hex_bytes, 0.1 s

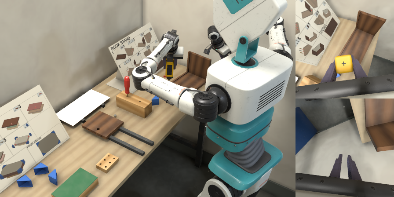R 465 993 1688, 45 87 21, -43 0 90, 19. L 120 934 1567, 4 87 50, 100 0 -7, 42. Base. Camera 1947, 0 59 81, 100 0 0

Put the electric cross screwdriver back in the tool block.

800800800800800800DA97F57FF813800800800C05800800800
